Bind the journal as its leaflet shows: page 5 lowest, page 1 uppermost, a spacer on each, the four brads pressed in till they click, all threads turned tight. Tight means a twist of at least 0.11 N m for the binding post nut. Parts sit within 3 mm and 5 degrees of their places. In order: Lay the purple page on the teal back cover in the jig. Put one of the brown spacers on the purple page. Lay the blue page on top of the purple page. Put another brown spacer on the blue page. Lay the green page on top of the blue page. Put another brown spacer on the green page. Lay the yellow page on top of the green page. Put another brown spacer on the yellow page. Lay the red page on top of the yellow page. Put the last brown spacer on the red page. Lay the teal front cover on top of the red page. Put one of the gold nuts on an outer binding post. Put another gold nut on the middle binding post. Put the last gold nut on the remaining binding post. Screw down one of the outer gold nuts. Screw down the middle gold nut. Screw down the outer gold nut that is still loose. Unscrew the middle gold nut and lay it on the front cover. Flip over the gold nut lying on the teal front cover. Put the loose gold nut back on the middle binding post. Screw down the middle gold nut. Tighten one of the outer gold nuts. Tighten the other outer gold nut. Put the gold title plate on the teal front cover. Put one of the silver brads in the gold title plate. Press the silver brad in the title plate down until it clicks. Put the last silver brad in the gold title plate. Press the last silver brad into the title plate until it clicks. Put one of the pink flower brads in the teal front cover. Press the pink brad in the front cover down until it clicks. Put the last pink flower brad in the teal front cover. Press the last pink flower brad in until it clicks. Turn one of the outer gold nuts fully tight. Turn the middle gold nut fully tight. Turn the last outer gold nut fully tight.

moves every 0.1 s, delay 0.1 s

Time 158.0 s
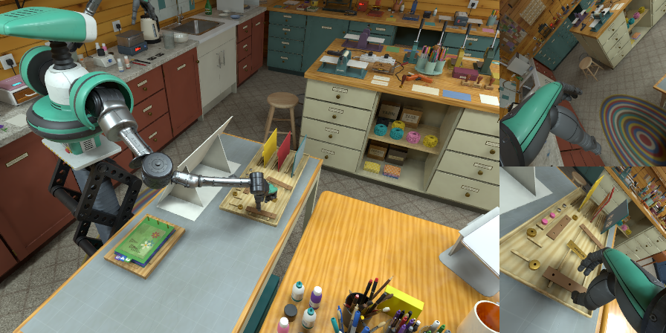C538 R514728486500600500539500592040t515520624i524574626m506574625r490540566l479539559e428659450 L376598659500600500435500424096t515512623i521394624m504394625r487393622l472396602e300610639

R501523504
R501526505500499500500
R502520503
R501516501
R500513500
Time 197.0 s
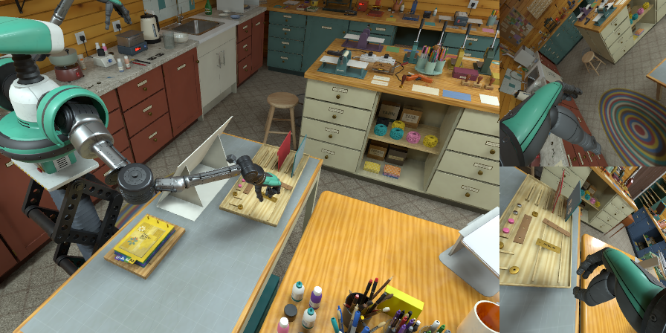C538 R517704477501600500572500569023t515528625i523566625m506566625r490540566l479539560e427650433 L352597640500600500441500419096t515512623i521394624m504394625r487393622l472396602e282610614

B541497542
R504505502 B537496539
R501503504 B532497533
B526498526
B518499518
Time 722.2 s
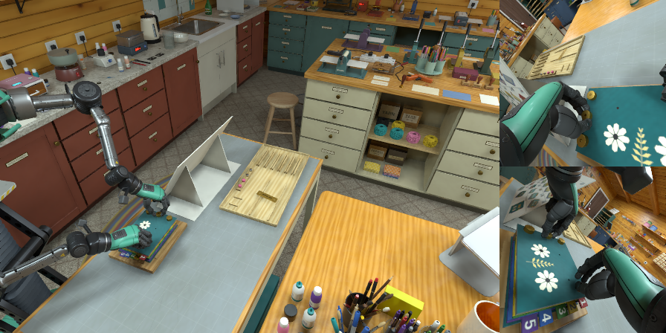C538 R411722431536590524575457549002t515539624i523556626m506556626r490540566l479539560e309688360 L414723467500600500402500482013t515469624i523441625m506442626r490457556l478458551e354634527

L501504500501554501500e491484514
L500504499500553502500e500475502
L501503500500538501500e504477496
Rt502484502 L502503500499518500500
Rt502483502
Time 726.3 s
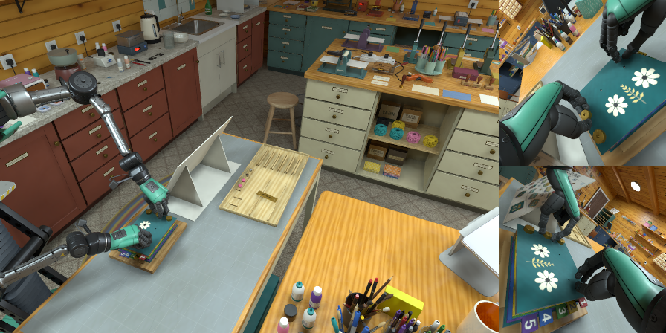C538 R411722431536590524575457549003t516539624i523556626m506556626r490540566l479539560e309688360 L413724466500600500414500551016t515470624i523439626m506439625r490458557l478459552e349629534

L503500501499448499500t500505500i500494500m500495500r500500501
Rt501486503 L503500500499446499500t500504500i500494500m500494500r500502503l501500501
L502501499499446499500t499500500i501498500m500498500r500501506l501501506e520513467
L502502500499446500500t500493500i501506500m500504501r500501508l501502508
L501502500500446500500i500506500
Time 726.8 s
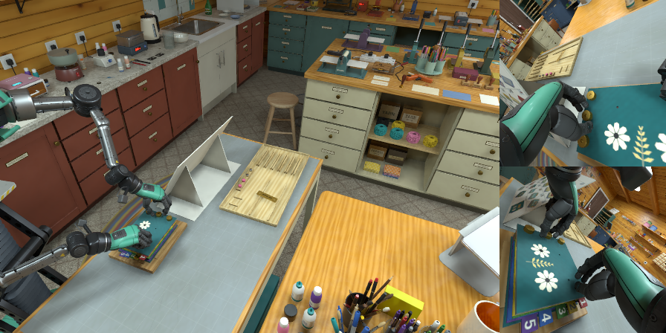C538 R411722431536590524575457549003t516538624i523556626m506556626r490540566l479539560e309688360 L414723467500600499405500468027t515474625i523432626m506433625r490460560l478459554e353639528

L501502500500446501500t500494500i500506500m500505500e517515456
L501502500500446500500t500500499i500506500m500506500
L502502500500446500500i500501499m500506499
L500503500500446501500t501496499i500502499m500501499e509513457
Rt501486502 L500503499500461501500t501490498i499503498m500501498r500500499l500500499
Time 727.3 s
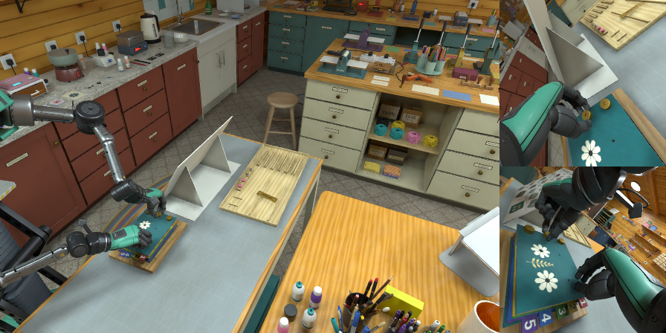C538 R411722431536590524575457549003t515538624i523556626m506556626r490540566l479539560e309687360 L414723467501600500469500405016t514471624i524440626m506440626r490460566l479461560e360646509

L501503499t502487497i499507498m500502498r500500497l501500497
L503504501500511501500t502487497i498509498m500505498
Rt500485503 L503504501500534501500r500500497l501499497
Rt500486503 L503503502500549500500r500500497l501500497
L503503501500554500500r500500497e493483537
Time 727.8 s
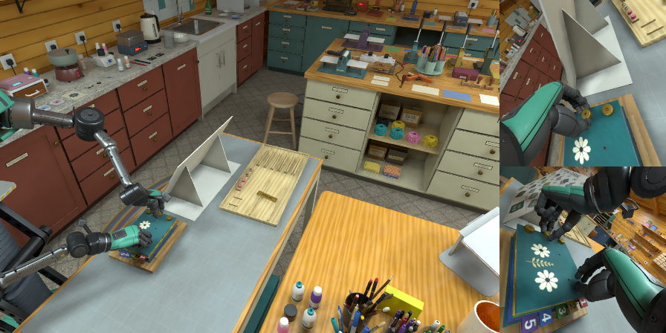C538 R411722431536590524575457549003t516539624i523556626m506556626r490540566l479539560e309688360 L414723467500600500484500401013t514468624i524439626m506441625r490460563l479461557e361647505

L504503501500555500500r500500497l500500498
L504504500501555500500
L503504500501554500500t503487496r500499497l500500498e485485536
L503504500501554501500e484484533
L503504501500554501500t504487496l500499498e483483531
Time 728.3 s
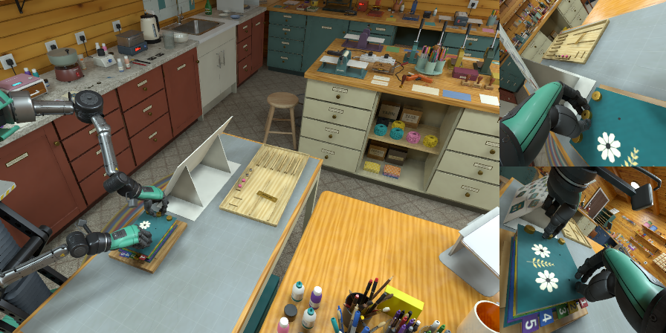C538 R411722432536590524575457549003t515538624i523556626m506556626r490540566l479539560e309688360 L414724467501600500412501453013t513468625i524440626m506441625r491460559l479460554e355640524

L502504501500555501500
L502505501500552501500m500503499r499499499
L501505500500548501500
L501505500500541501500r499499499l500499499e503480499
Rt502487504 L502504500500526500500
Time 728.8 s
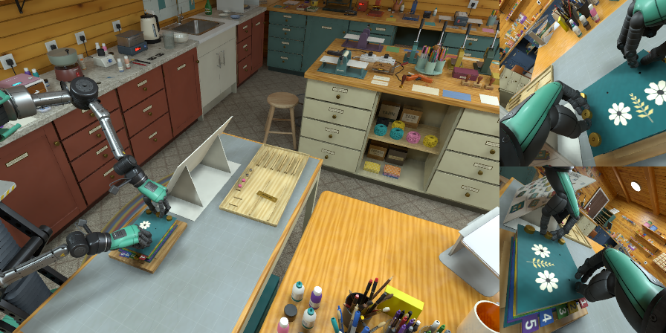C538 R411722432536590524575457549003t515538624i523556626m506556626r490540566l479539560e309688360 L414724467500600500408500539013t514468624i524440626m506441625r490459557l479459552e348633535

L502504500
Rt502487503 Lr500498499
hold
Lt502488497
Lt501494499i499504499m500501500r500501500
L502502501500498501500t501500500i500499500m500499500
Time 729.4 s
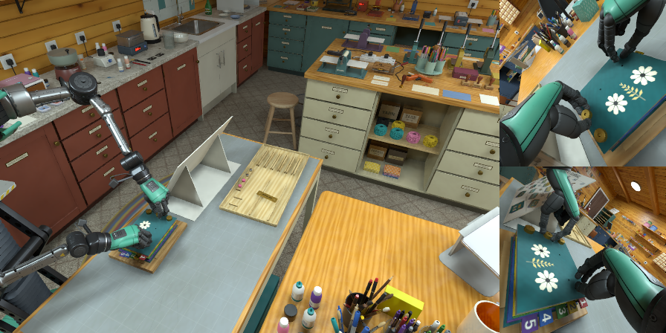C538 R411722431536590524575457549002t515539624i523556626m506556626r490540566l479539560e309687360 L414724467501600500419501558013t514468624i524440626m506441625r490457556l478458551e349628534

L501503500500487501500t500501500e494512506
L502503501499470501500t500501500i500498500m500498500
Rt501486502 L503502502499456500500t500502500i500498500m500498500
L504500502499449499500t500503500i500496500m500498500
L503500500499447499500t500506499i500492499m500494499r500501504l500500503
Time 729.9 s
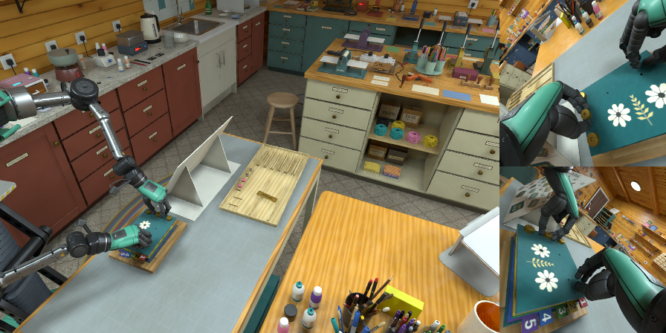C538 R411722431536590524575457549002t515539624i523556626m506556626r490540566l479539560e309688360 L413724467499600500404499527018t514470625i524437626m506437626r490458556l478458551e348635535

L503500499499446499500t501504500i500494499m500495500r500501503l500501503e520514468
Rt501486503 L502501499500445499500t501494500i500507499m500505500r500501509l501502508
L502501500500445500500t501495500i500505500m500504500
L501502500500446501500t500494500i500505500m500505500e518514457
L501502500500446501500t500501500i500505500m500505500r500500502
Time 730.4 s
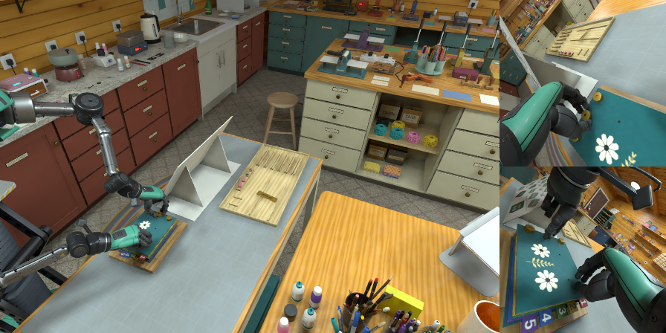C538 R411722431536590524575457549003t515538624i523556626m506556626r490540566l479539560e309688360 L414723467500600499426500433018t515470624i524437625m506438625r490460565l479461559e355643522

L501502500500446500500t500501500
L501503500500445500500i500505500m500501500e509514456
L500503500500454501500t501496499i499501499m500502499
L500503499t501491498i499503498m500503498r500500498l500500499
L501504500500502501500t501487497i498505498m500506497r500500497l500500497
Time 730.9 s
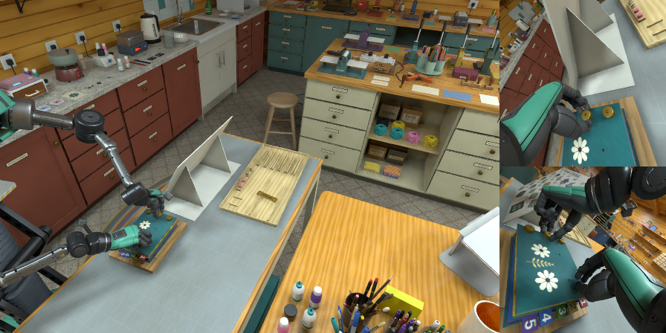C538 R411722431536590524575457549003t515538624i523556626m506556626r490540566l479539560e309688360 L414723467501600500502500400015t515470624i524440626m506440626r490460566l479461559e361650503

L502504501500528500500t501489497i498507498
L503503501500545500500r500500497l501499497e496487531
L503503501501552500500r500500497
L503503501501554501500l501499498
Rt500487504 L503503501501554501500t500490497r500500497l500500498e488484538
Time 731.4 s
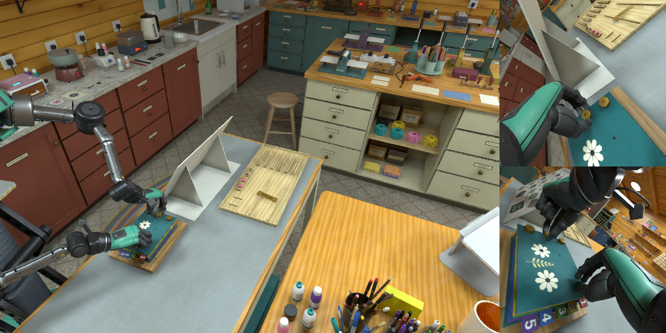C538 R411722431536590524575457549003t515538624i523556626m506556626r490540566l479539560e309687360 L414724467501600500446501416013t515468624i523440625m506441625r490460561l479460555e359646512

L503503501500554501500
Rt501487503 L503503501500553500500r500499497l500500498
L503504501500553500500e483485531
L502504501501553501500e485483526
L502504501501552501500r500499498l500499498e488485519
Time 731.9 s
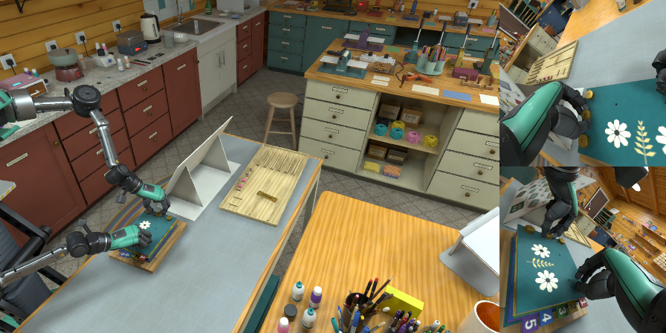C538 R411722431536590524575457549002t515539624i523556626m506556626r490540566l479539560e309688360 L414724467500600500400500493013t515469624i523440625m506441625r490459558l479459552e351639530

L502505501500548501500e493485512
L501505501500543501500t500491498i500505498m500504499e501480503
L502503501500529501500t500496499i500503499m500502499r500500501l500500501e503485499
Rt501486503 L502502501499511501500t500501500i499500500m500500499
L502502501499488501500i499499500m500499500l500501501e495511504
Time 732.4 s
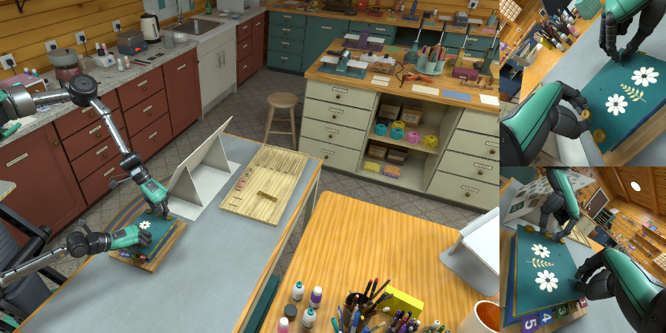C538 R411722431536590524575457549002t515539624i523556626m506556626r490540566l479539560e309688360 L414724467501600501418500557014t514469624i524439625m506440625r490458557l478459551e348631535

Rt500486502 L502503501499467501500t500502500i500498500m500499500
L503502502499453500500t501502500i500498500m500499500
L504500501499447499500t500504500i500496500m500498499
L504500500499445499500t500504500i500494499m500494499r500501504l501501503
L503500500499445499500i500495500m500494500e521514466
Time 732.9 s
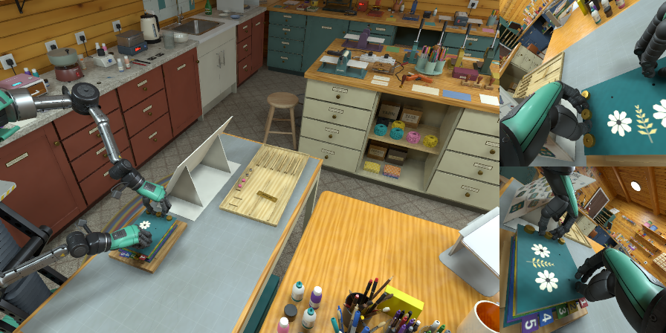C538 R411722431536590524575457549003t515538624i523556626m506556626r490540566l479539560e309688360 L413724467500600499400500498022t515472624i523435625m506437625r490458557l478460552e348639535

L502501500500445500500t500495500i500504500m500503500r500501508l501501507
L502501500500445500500t501495500i500504500m500504500
L501502500500444500500i500505500m500504500e518516455
L502501501500444500500t500496500i500505500m500504500
L502501500500445500500t500502500
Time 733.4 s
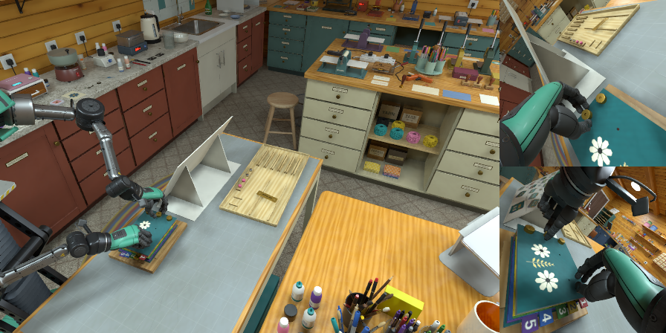C538 R411722431536590524575457549003t515538624i523556626m506556626r490540566l479539560e309688360 L414723467501600499442500419018t515470624i524437625m506437625r491460566l479461560e356646518

L501502500500445501500t500502500i500505500m500504500e509513455
L500503500500458501500t501498500i500501500m500499500
L501503500t501493499i499503499m500501499r500500499l500500499
Rt501487503 L501504500501508500500t501489498i499505498m500503499r500500497l500500497
L502504501501532500500m500504498
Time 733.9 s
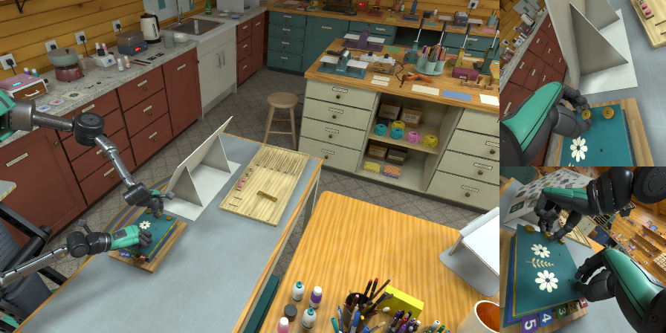C538 R411722431536590524575457549003t515538624i523556626m506556626r490540566l479539560e309688360 L414723467500600500503500400015t515469624i524439626m506439625r491460565l479461559e360652501

L503503501500547500500t501493498m500503499r500500497l501500497
L503503501500553501500t500492498i499506498m500503499r500500497l501499498e493484538
L503503501501554501500t500491497i499507498m500504499l501499498
L503503501501554500500r499500497l500500498
L503503501500553500500t501490497i499506498l500500498e485484537
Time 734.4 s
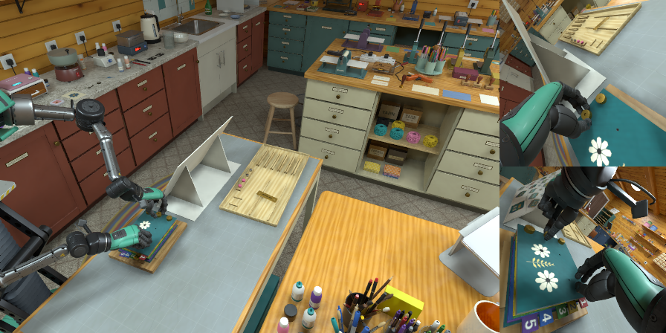C538 R411722431536590524575457549003t515538624i523556626m506556626r490540566l479539560e309687360 L414724467500600501429500430013t515468624i524440625m506440625r491460561l479460555e357647517

L503503501500553501500r500499497l500500498
L503503501500553501500
L502504501500554501500r500499498l500499498e484485526
L502504501500551500500e489483519
L502504501500547501500
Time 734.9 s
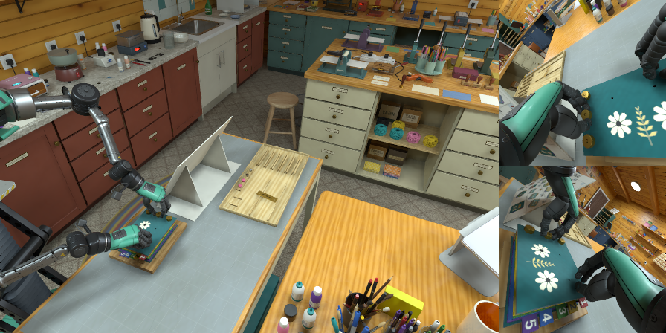C538 R411722431536590524575457549003t515538624i523556626m506556626r490540566l479539560e309687360 L414724467500600500400500506013t515468624i524440625m506440625r490459558l479460552e348639534

Rt500488504 L502505501500541501500r500499499l500499499e503480501
L503504501500527501500
Rt500487503
Lr499499499
hold
